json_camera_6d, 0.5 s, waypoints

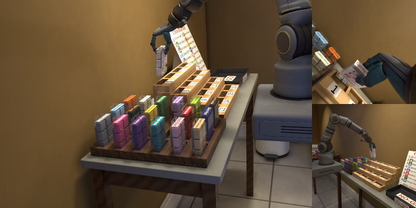R 20 -202 1244, 0 90 43, -95 -13 28, 20, tips 12 22 104, 17 55 105, 4 55 106. Base. Camera 1259, -10 -94 -32
{"arm": {"position": [0.020, -0.202, 1.244], "rotation": [-0.305, 0.414, -0.858, -0.952, -0.128, 0.277], "gripper": 0.020, "thumb": [0.012, 0.022, 0.104], "index": [0.017, 0.055, 0.105], "middle": [0.004, 0.055, 0.106]}, "base": [0.000, 0.000, 0.000]}

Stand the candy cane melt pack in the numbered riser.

{"arm": {"position": [0.021, -0.188, 1.248], "rotation": [-0.365, 0.414, -0.834, -0.931, -0.152, 0.332], "gripper": 0.006, "thumb": [0.013, 0.035, 0.101], "index": [0.017, 0.046, 0.103], "middle": [0.004, 0.050, 0.104]}, "base": [0.000, 0.000, 0.000]}
